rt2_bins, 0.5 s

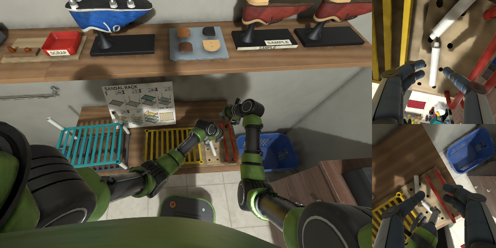R 598 -162 199, 23 -7 -97, -25 -97 1, 35, tips 0 -26 146, 12 25 146, -12 25 146. L 499 -94 78, -1 0 -100, 39 -92 0, 35, tips 0 26 145, 12 -25 146, -12 -25 146. Base. Camera 99 9 984, 48 7 -87, 15 -99 0

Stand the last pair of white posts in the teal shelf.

0 128 128 128 128 128 128 184 128 128 128 128 128 128 128 128 128 128 127 114 128 128 128 185 128 128 128 128 128 128 128 128 128 128 128 128
